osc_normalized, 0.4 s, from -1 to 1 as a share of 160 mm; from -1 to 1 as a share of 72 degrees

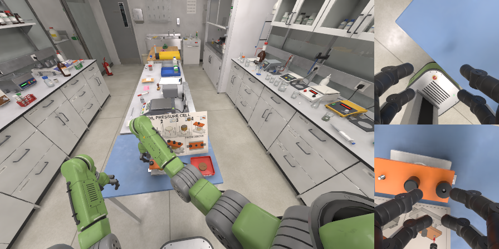R 541 146 133, 1 0 -100, -21 98 0, 32, tips 19 -24 146, 18 24 146, -18 13 143, -18 -14 143. L 399 369 74, 0 0 -100, 70 -71 0, 57, tips 18 36 146, 18 -37 146, -18 -36 146, -18 36 146. Base. Camera 116 -7 765, 73 -9 -68, -12 -99 0

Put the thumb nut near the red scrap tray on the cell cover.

[-0.279, -0.541, 0.057, -0.001, -0.005, 0.290, 0.43, 0.000, -0.005, 0.007, 0.000, 0.000, 0.000, 0.000, 0.024, 0.003, 0.000, -0.029, 0.008, -0.002, -0.002, 0.002, 0.000, 0.000, 0.000, 0.10, 0.000, 0.000, 0.000, 0.000, 0.000, 0.000, 0.000, 0.000, 0.000, 0.000, 0.000, 0.000, 0.000, 0.000, 0.000]
